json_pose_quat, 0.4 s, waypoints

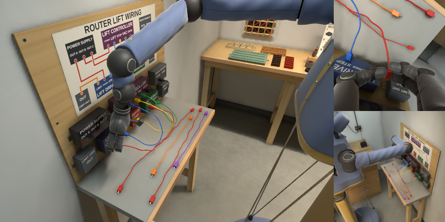R 773 198 156, 22 8 -97, -35 94 0, 4, tips 0 -17 160, 15 7 162, -15 14 161. Base. Camera 335 681 768, 33 -74 -58, -91 -40 0
{"arm": {"position": [0.773, 0.198, 0.156], "rotation": [0.115, -0.179, 0.977, 0.019], "gripper": 0.004, "thumb": [0.000, -0.017, 0.160], "index": [0.015, 0.007, 0.162], "middle": [-0.015, 0.014, 0.161]}, "base": [0.000, 0.000, 0.000]}

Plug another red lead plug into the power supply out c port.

{"arm": {"position": [0.775, 0.177, 0.203], "rotation": [0.119, -0.032, 0.992, -0.001], "gripper": 0.000, "thumb": [0.000, 0.011, 0.139], "index": [0.015, -0.018, 0.144], "middle": [-0.015, -0.009, 0.146]}}
